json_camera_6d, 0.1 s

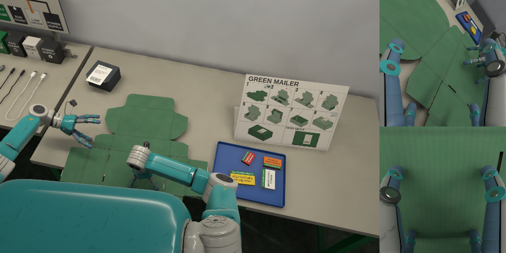R -175 192 1208, -2 40 91, 63 71 -30, 126, tips 0 -73 123, 72 0 123, 0 73 123, -74 0 123. L -394 18 1236, 89 28 36, 46 -50 -74, 126, tips 0 73 123, 73 0 123, 0 -72 124, -73 0 123. Base. Camera 1983, 6 -57 -82
{"right": {"position": [-0.175, 0.192, 1.208], "rotation": [0.774, -0.572, 0.270, 0.632, 0.714, -0.300], "gripper": 0.126, "thumb": [0.000, -0.073, 0.123], "index": [0.072, 0.000, 0.123], "middle": [0.000, 0.073, 0.123], "ring": [-0.074, 0.000, 0.123]}, "left": {"position": [-0.394, 0.018, 1.236], "rotation": [0.029, -0.819, 0.573, 0.458, -0.499, -0.736], "gripper": 0.126, "thumb": [0.000, 0.073, 0.123], "index": [0.073, 0.000, 0.123], "middle": [0.000, -0.072, 0.124], "ring": [-0.073, 0.000, 0.123]}, "base": [0.000, 0.000, 0.000]}

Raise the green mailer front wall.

{"right": {"position": [-0.175, 0.193, 1.209], "rotation": [0.774, -0.580, 0.254, 0.633, 0.716, -0.294], "gripper": 0.126, "thumb": [0.000, -0.073, 0.123], "index": [0.072, 0.000, 0.123], "middle": [0.000, 0.073, 0.123], "ring": [-0.072, 0.000, 0.123]}, "left": {"position": [-0.371, 0.021, 1.236], "rotation": [0.029, -0.818, 0.574, 0.442, -0.505, -0.742], "gripper": 0.126, "thumb": [0.000, 0.073, 0.123], "index": [0.073, 0.000, 0.123], "middle": [0.000, -0.072, 0.124], "ring": [-0.073, 0.000, 0.123]}, "base": [0.000, 0.000, 0.000]}
